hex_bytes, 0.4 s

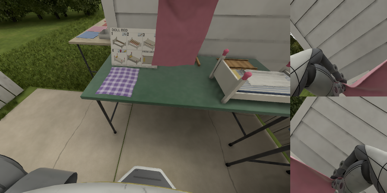R 274 8 544, -7 85 53, -8 -53 84, 0, tips 17 42 133, 26 52 135, 8 52 136, -12 51 131. L 63 6 522, -4 84 53, 9 53 -84, 0, tips 17 -43 132, 25 -53 135, 3 -48 134, -11 -50 131. Base. Head 6 48. Camera 520, 0 75 67, 100 0 0

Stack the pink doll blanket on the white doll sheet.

81A80B7F8800800800FFF8008008008008008008008008008008008007E07FD800800800800FFF8008008008008008008008008008008008008766397CC800800
